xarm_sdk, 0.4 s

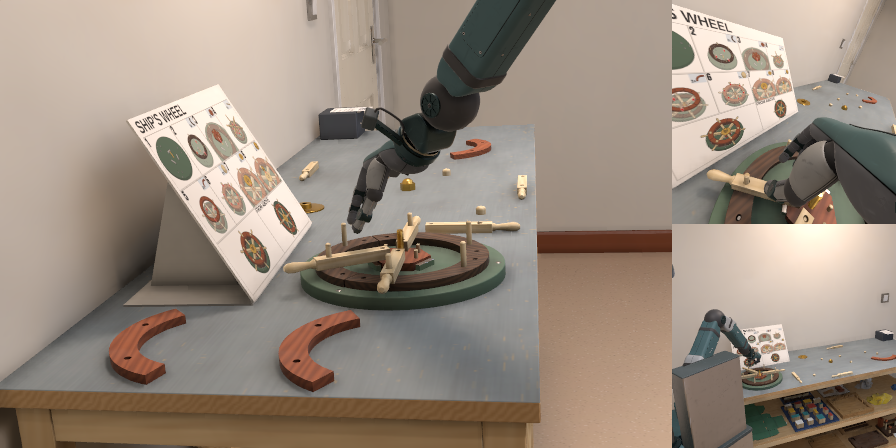R 342 -598 94, 48 -10 -87, -18 -98 1, 18, tips 15 24 124, 15 70 126, 6 43 73. Base. Camera 748 597 417, -29 -92 -25, -95 32 -7
arm.set_servo_cartesian([342.1, -597.8, 93.7, 179.1, -29.3, -9.9])
arm.set_gripper_position(162)
arm.move_thumb(15.1, 23.5, 124.4)
arm.move_index(14.9, 70.5, 125.8)
arm.move_middle(6.3, 43.2, 72.8)
base.move(0.0, 0.0, 0.0)

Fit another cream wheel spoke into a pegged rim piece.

arm.set_servo_cartesian([272.9, -645.0, 122.0, 178.6, -21.8, -9.3])
arm.move_thumb(15.0, 23.4, 124.4)
arm.move_index(14.5, 70.7, 125.8)
arm.move_middle(5.7, 43.3, 73.8)
